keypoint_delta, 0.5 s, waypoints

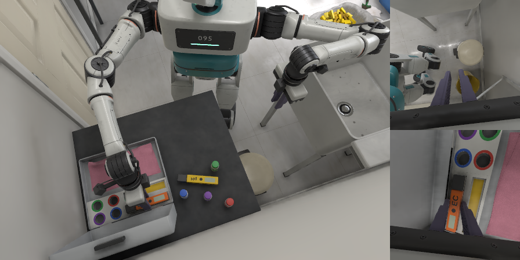R -186 875 76, 8 96 -27, -30 28 91, 29. L 292 828 430, 0 100 0, 31 0 -95, 20. Base. Camera 921, -2 93 36, 100 2 0

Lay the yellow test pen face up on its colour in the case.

R520467511501497489496504518 B500500500
